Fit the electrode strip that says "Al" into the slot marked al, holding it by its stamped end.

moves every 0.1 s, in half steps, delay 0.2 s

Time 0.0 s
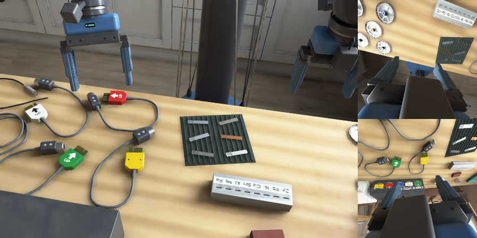C547 R466609372511588455599494513094e481582471 L573610373500600500400500508094e588576447

hold
R506504497502494500500
R515514494504482501488
R525522492506470501500
R533524489508460501476
R541524490508450499500
R547524491508444497484
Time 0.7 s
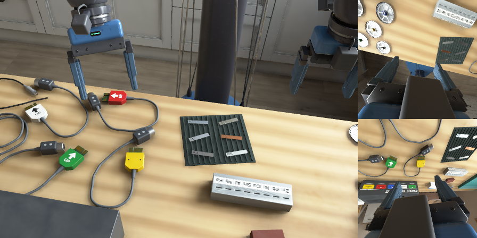C547 R470613370518590461595494530081e481581468 L573610373500600500400500508094e588576447

R549520493507442495500
R550516495505442493487
R548510499501442490500
R549506501500442488488
R549504503498442486500
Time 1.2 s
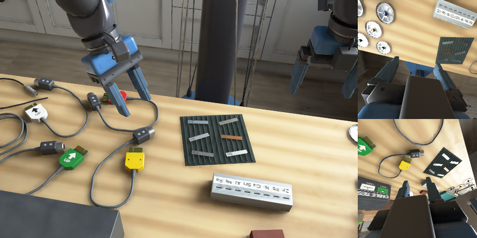C547 R483619368538591482566488575045e479577457 L573610373500600500400500508094e588576447

R549502505495444482488
R548500507495446481500
R548498509493446479500
R548498511491446477500
R546500513490448473500
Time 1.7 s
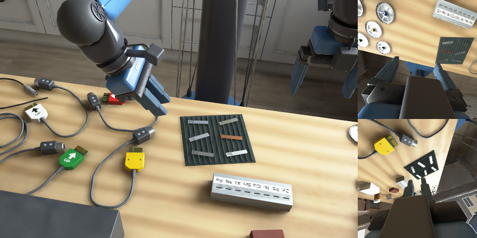C547 R497620369556583505514485598021e479571446 L573610373500600500400500508094e588576447

R540500512490454473500
R534500511491462477500
R526502508493472483500
R517502508494482487500
R511500504497490490500
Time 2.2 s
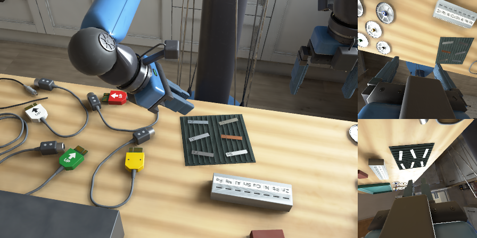C547 R508620372567570525469496595021e480564436 L573610373500600500400500508094e588576447

hold
hold
hold
R498504502 L500504500
R500518502e501520504 L500516500e500518500
R500534500e500538502 L500532502e500536500
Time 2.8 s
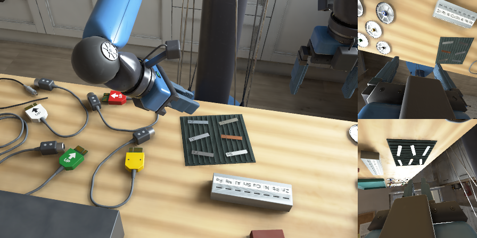C547 R510620373569566528463500593021e480562433 L573610373500600500400500508094e588576447

R500546500e500544500 L500544502e500544502
R500550498e500540498 L500552500e501542504
R500546500e500540500 L500548500e500542502
R500540500e500542502 L500540500e500540500
R500540500e500542502 L500538500e500540500
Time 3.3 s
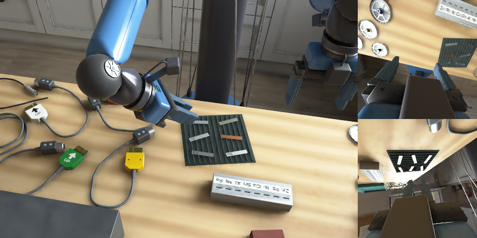C547 R510630373569567528463500593021e480570433 L573620373500600500400500508094e588585448

R500534500e501544504 L500534502e500540498
R500520500e501538506 L500522500e499532496
L500506500
hold
hold
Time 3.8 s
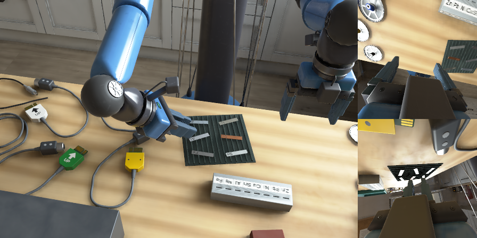C547 R510640373569567528463500593021e480582434 L573630373500600500400500508094e588596447

hold
hold
R509514505
R517526508498500500500
R517528508
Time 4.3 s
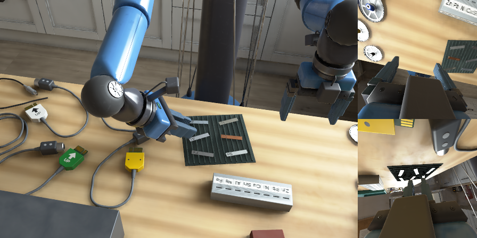C547 R510640373569567528463500593021e480582433 L573630373500600500400500508094e588597447

R511524506
R507518505
R504514501
R502510500
hold
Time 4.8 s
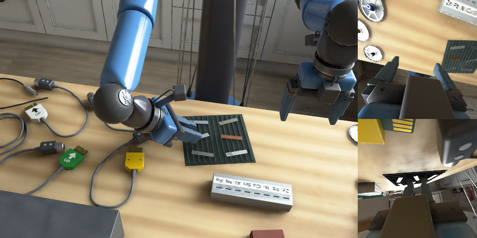C547 R514647375569567528463500593021e482583434 L573630373500600500400500508094e588597447

R500504502
R500504502500500502497
hold
hold
hold
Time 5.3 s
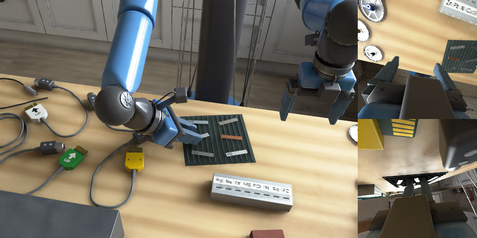C547 R514648375569567528463500593021e482582433 L573630373500600500400500508094e588597447

hold
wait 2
R500502502500500500497
hold
R500502500498500500497
hold
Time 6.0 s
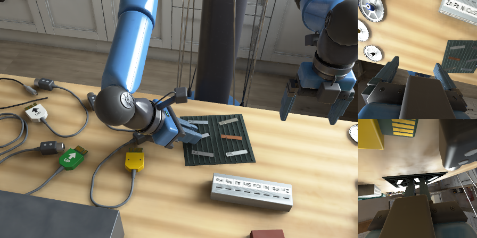C547 R514648375569567528463500593015e482582433 L573630373500600500400500508094e588597447

R500504502500500500497
hold
hold
hold
hold
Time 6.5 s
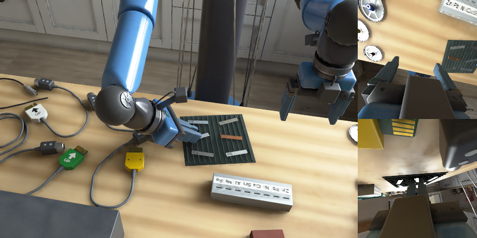C547 R514648375569567528462500593010e482582433 L573630373500600500400500508094e588597447

R502492498498498502500
R502480498495496505500
R505472493487494510500
R506468489482490513500
R508466485478486517500
R511468480477484520500
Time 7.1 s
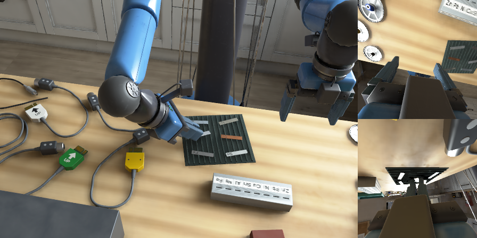C547 R515644373564573525459504591010e483585436 L573630373500600500400500508094e588597447

R513474478477484520500
R512476474477484520500
R514478472477484520500
R514480470474484518500
R516484469474484518500
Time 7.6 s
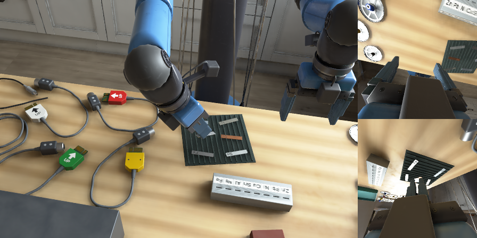C547 R518636367545588515444515581010e489586438 L573630373500600500400500508094e588597447

R518486469475484520500
R517488467475484520500
R517490467475486520500
R515492467475486520500
R517494467475484520500
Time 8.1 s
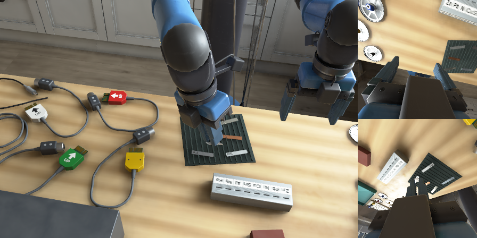C547 R522632358527596498428521567010e495585437 L573630373500600500400500508094e588597447

R517496467475484520500
R516498469475484520500
R516500471475484520500
R518502473475484520500
R516504473475486520500
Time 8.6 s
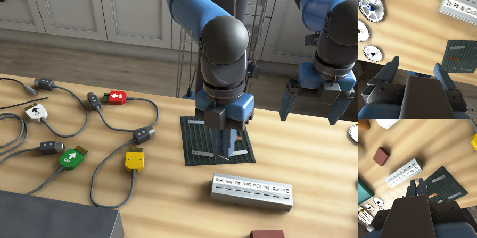C547 R527631349510597477415520549010e501585438 L573630373500600500400500508094e588597447

R515504476475486520500
R515506480475484520500
R513508482474484518500
R512508486474484518500
R510508488477484520500
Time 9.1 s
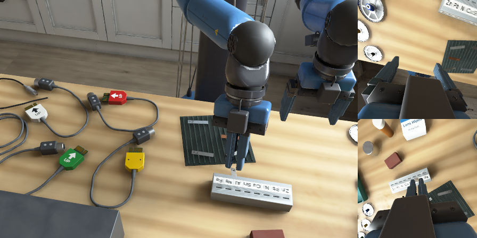C547 R532632342496589455406512532010e506587442 L573630373500600500400500508094e588597447

R509508491478486517500
R507510495480488515500
R506506499484492513500
R502504502489494508500
hold
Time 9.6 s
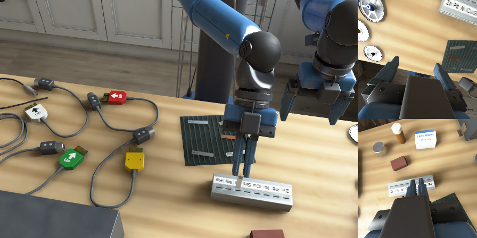C547 R534635339490577437402501518010e508591449 L573630373500600500400500508094e588597447

hold
R500500500
hold
R500502500
R500508500
R500516498
hold
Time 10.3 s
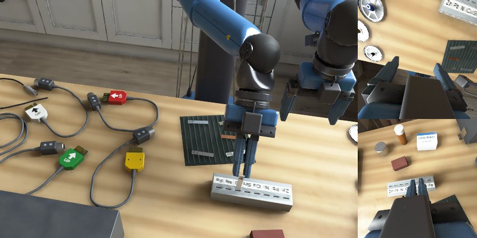C547 R534635339489575434401500516010e507592451 L573630373500600500400500508094e588597447

R500502500
hold
hold
R500504502
R500510502
